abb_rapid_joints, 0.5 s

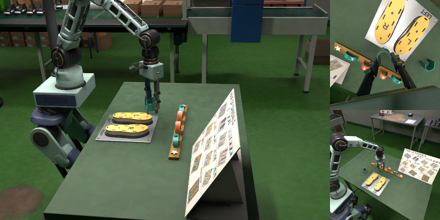R joints 28 23 6 104 -3 52 -66, 468 -184 955, 1 -1 -100, -72 69 -1, 41. Torso joints 328. Base. Camera 719 -1611 1616, -12 89 -43, 99 13 -3
MoveAbsJ [27.6,23.4,6.1,103.9,-3.4,52.5,-66.2], vmax, fine, tool0;
g_MoveTo 40.7;
Set_torso [327.6];
Set_base [0.0,0.0,0.0];

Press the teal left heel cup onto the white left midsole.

MoveAbsJ [25.1,13.0,2.6,119.4,-1.0,47.6,-47.6], vmax, fine, tool0;
g_MoveTo 33.7;
Set_base [0.0,0.1,0.0];
